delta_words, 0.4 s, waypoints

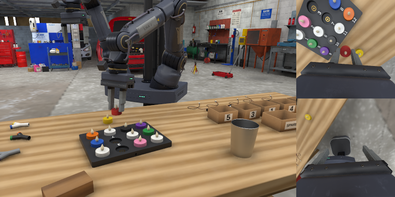R -329 17 1009, 0 100 0, -90 0 43, 110. L -112 238 713, -7 99 -11, -86 0 51, 35. Camera 318, 0 28 96, 100 0 0

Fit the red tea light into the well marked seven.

R right 0 L right 11 down 3 near 101 tipaway 0 close 10
